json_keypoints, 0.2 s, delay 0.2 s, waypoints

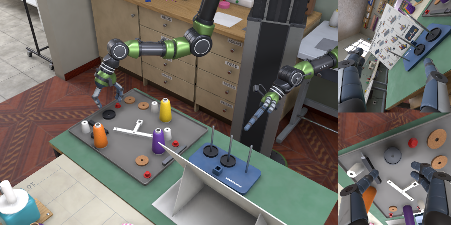R 419 -591 912, 0 2 -100, -84 55 1, 70, tips 0 -44 145, 12 43 146, -12 43 146. L 388 18 970, 96 -26 -8, -19 -40 -90, 126, tips 0 75 145, 12 -74 147, -12 -74 147. Base. Camera 1405 45 1787, -73 -27 -63, -35 94 0
{"right": {"points": [419.1, -593.4, 1032.2, 456.9, -615.7, 911.8, 381.2, -566.3, 912.8], "thumb": [0.0, -44.4, 145.1], "index": [11.5, 43.1, 146.4], "middle": [-11.5, 43.0, 146.3]}, "left": {"points": [272.3, 50.1, 980.1, 374.0, -10.6, 904.6, 401.1, 47.3, 1036.0], "thumb": [0.0, 75.2, 145.4], "index": [11.5, -74.0, 146.6], "middle": [-11.5, -74.0, 146.6]}, "base": [0.0, 0.0, 0.000]}

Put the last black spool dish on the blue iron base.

{"right": {"points": [417.6, -607.6, 985.1, 454.2, -633.2, 865.0, 380.5, -581.0, 865.3], "thumb": [0.0, -44.6, 145.1], "index": [11.5, 43.5, 146.4], "middle": [-11.5, 43.8, 146.3]}, "left": {"points": [272.0, 49.4, 980.0, 374.3, -10.6, 904.6, 400.9, 47.9, 1035.8], "index": [11.5, -74.1, 146.5], "middle": [-11.5, -74.1, 146.5]}, "base": [0.7, -0.2, 0.000]}
